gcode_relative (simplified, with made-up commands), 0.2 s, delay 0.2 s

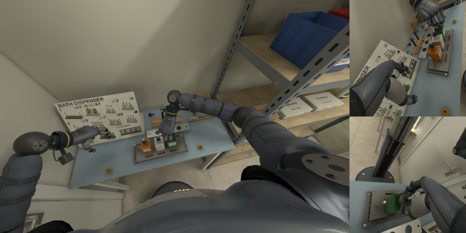R 405 -62 145, 0 0 -100, -84 55 0, 28, tips 15 24 124, 24 67 126, 7 67 125, -10 40 66, -21 39 59. L 411 275 215, 0 0 -100, -71 71 0, 62, tips 15 -8 125, 24 -85 125, 6 -85 125, -10 -40 66, -21 -39 60. Base. Camera 121 -15 740, 56 -14 -82, -23 -97 0

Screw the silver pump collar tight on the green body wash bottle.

T1 G91 G1 X0.3 Y-0.5 Z-0.4 A0.0 B0.1 C-22.3 S8.7
T1 M100 (thumb) 0.5 1.8 -0.7
T1 M100 (index) -0.1 -2.7 -0.2
T1 M100 (middle) 0.1 -2.0 -0.5
T1 M100 (ring) 0.0 0.0 -1.7
T1 M100 (little) 0.8 0.6 -1.2
T2 G91 G1 X0.0 Y0.0 Z0.0 A0.0 B0.0 C0.0 S61.5
